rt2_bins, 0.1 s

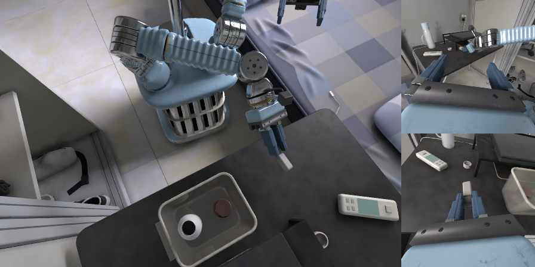R 631 85 92, 88 5 -47, 21 -93 30, 22. L 326 274 191, 81 -58 -7, -58 -80 -17, 94. Camera 718 -156 654, -33 11 -94, 34 94 -2

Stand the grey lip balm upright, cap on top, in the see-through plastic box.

0 128 118 136 101 132 145 203 128 128 128 128 128 128 0
